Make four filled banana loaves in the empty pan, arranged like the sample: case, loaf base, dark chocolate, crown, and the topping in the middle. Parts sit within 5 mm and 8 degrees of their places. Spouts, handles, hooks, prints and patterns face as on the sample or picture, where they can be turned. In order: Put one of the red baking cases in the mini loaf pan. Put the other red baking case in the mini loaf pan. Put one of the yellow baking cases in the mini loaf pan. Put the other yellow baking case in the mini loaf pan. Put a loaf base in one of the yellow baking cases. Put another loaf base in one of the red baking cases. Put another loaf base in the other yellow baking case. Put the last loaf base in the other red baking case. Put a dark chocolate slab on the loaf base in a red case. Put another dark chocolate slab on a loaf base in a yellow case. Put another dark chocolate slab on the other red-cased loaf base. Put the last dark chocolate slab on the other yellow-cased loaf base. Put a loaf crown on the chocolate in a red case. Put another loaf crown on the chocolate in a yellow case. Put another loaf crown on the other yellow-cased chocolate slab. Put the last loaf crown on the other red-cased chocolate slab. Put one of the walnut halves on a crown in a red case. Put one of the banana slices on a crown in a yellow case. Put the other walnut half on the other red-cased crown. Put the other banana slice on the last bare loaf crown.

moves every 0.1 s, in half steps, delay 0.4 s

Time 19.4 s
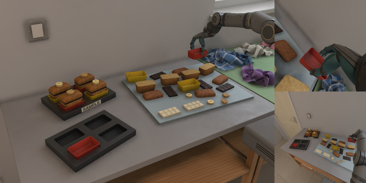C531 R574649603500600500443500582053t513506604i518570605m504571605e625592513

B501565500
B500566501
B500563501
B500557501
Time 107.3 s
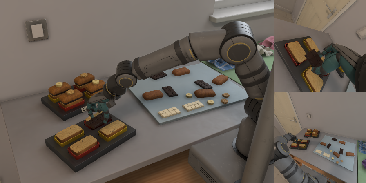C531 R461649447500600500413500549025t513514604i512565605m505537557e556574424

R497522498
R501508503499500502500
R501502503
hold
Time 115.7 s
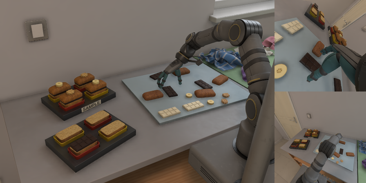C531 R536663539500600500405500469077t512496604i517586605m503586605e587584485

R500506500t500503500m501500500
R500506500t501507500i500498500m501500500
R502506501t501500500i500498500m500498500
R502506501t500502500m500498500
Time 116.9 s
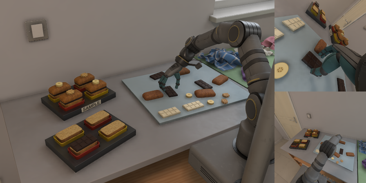C531 R536669539500600500405500469050t513508604i518571605m503571605e587586487

Rt500504500i500495500m500495500
R500500500t500499500i500494500m501500500
Rt500503500i500498500m500499500
Rt500506499i500498499
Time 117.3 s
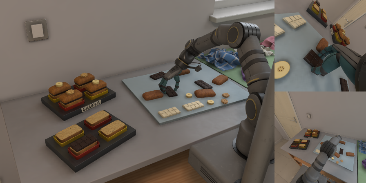C531 R535671539500600500405500469040t513513605i518566606m503566605e587587487

Rt500507499
Rt500507499i500497499m500498499
R500492500
R500476500i500496500m500497500
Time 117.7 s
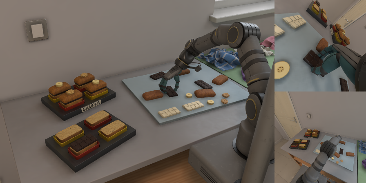C531 R535671539500600500405500469039t513513604i518565605m503565605e587587487

R497454496500502500500m500497500
R491434492500504500500
R471426474500510500500
R443430450500516500500
R416446428500522500500
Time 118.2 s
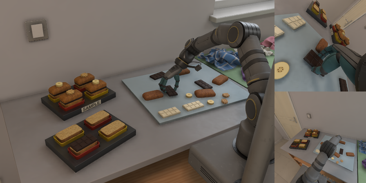C531 R535668539500600500405500469038t513514604i518565605m503565606e587586486

R400464412500528500500
R394478406500532500500
R391488404500536500500
R391494404500538500500
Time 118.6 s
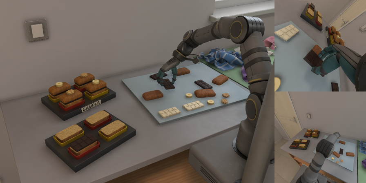C531 R528657533500600500403500477038t513514604i518564605m503565606e586578479

R389498404499540502500
R389498404499542502500
R390498402501542503500
R390498402502544501500
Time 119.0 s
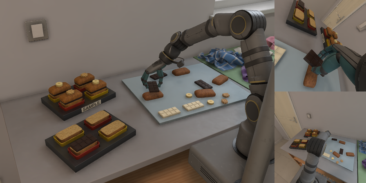C531 R510654518501600500400501496038t513514604i518564605m503565606e581571469

R389498404500544500500
R389498404500544500500
R389496404499544502500
R388496401501542503500
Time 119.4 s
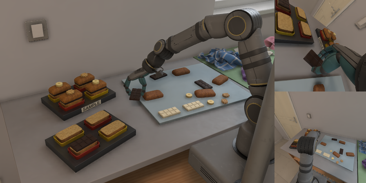C531 R494654504500600500401500516038t513514604i518564605m503565606e576569462

R386496400501542503500
R386496400502540501500
R386496400502536501500e419572400
R390498402501534503500
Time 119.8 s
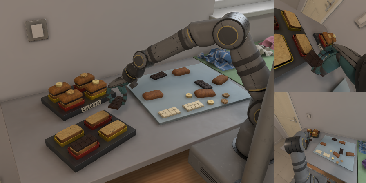C531 R474654486501600499410501543038t513514604i518564605m503565606e560571446

R393500404501530503500
R403506411501524503500
R415510423502518501500
R435516441
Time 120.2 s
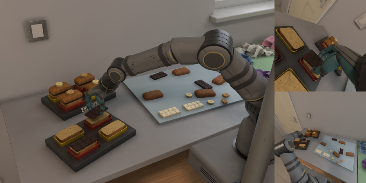C531 R455654470501600500421501561038t513514604i518564605m503565606e547582430

R458522460499506502500
R477520480
hold
R497504498
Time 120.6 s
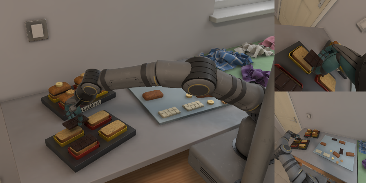C531 R440656457501600500429500570038t513514604i518564605m503565606e537597425

hold
hold
hold
hold
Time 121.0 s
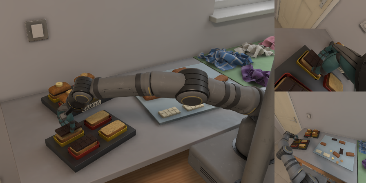C531 R437659454500600500429500571038t513514604i518564605m503565606e535602426

hold
R503496504
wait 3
R502508501503500499500
R502518501504502500500t501504500i499497500
R503518499t500501500i500499500m500499500
R502512501t500499500i500501500m500501500
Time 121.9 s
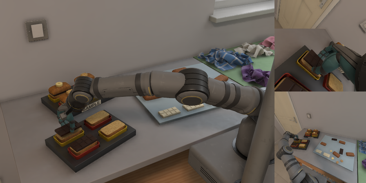C531 R437658454500600500429500571038t513514604i518564605m503565606e535602426

Rt500499500i500502500m500502500
Rt500498500i500502500m500503500
Rt500498500i500503500m500503500
R502500501t500495500i500505500m500505500
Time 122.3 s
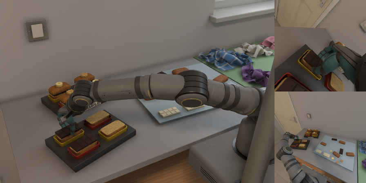C531 R437661454500600502430499571040t513512605i518565606m503565606e535603425

Rt500496500
hold
Rt500499500
R502496501
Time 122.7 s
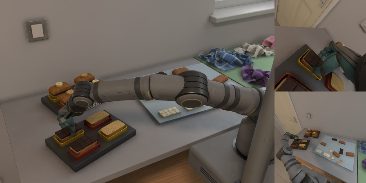C531 R437661454500600502430499571044t513511605i518567606m503568606e535603425

R502484501
R504470505t500499500i500501500m500501500
R517460523
R532458545
R550464574500502500500
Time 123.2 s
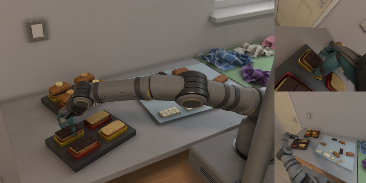C531 R437661454500600502430499571051t513508605i518571606m503571606e535603425

R566474594
R578484610
R584490616500502500500
R585494619500504500500
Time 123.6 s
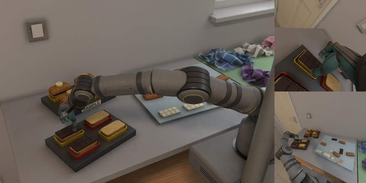C531 R440655458500600502430499571052t513507605i518572606m503572606e538596425

R585498619
R585498619500504500500
R585498619500504500500
R585498619498504499500
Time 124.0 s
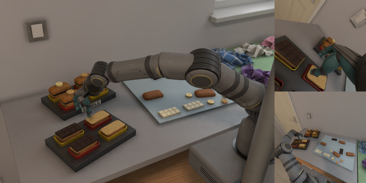C531 R452653476500600502431498572052t513507605i518572606m503572606e544585430

R585500619498504499500
R584500620498504499500
R584498620500504500500
R584498620500504500500
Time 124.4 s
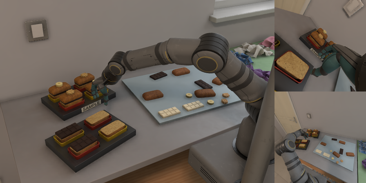C531 R466653495499600502432498574052t513507605i518572606m503572606e549579439

R585498619500504500500
R585500619500506500500
R585500619
R584498620500504500500
